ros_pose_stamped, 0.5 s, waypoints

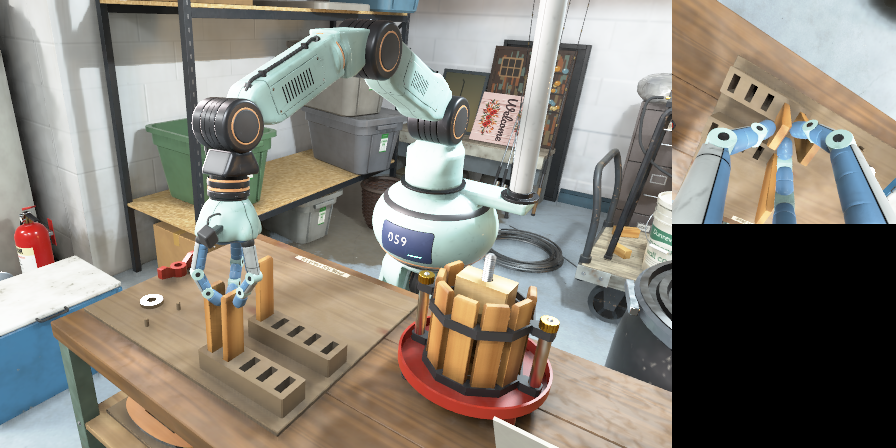R 698 25 153, 13 9 -99, 3 -100 -9, 15, tips 0 -19 147, 14 8 147, -9 6 147. Base. Camera 1121 528 549, -74 -54 -39, -60 80 4
pose: {position: {x: 0.6983, y: 0.0254, z: 0.1527}, orientation: {x: -0.997, y: -0.012, z: -0.066, w: 0.044}}
gripper: {position: 0.0152}
thumb: {thumb_x: 0.0000, thumb_y: -0.0193, thumb_z: 0.1467}
index: {index_x: 0.0138, index_y: 0.0083, index_z: 0.1465}
middle: {middle_x: -0.0094, middle_y: 0.0065, middle_z: 0.1473}
base: {forward: 0.0000, left: 0.0000, turn_left: 0.000}

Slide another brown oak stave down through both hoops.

pose: {position: {x: 0.6983, y: 0.0255, z: 0.1529}, orientation: {x: -0.997, y: -0.012, z: -0.066, w: 0.044}}
gripper: {position: 0.0000}
thumb: {thumb_x: 0.0000, thumb_y: -0.0019, thumb_z: 0.1386}
index: {index_x: -0.0063, index_y: -0.0035, index_z: 0.1351}
middle: {middle_x: 0.0089, middle_y: -0.0051, middle_z: 0.1346}
base: {forward: 0.0001, left: 0.0000, turn_left: 0.000}
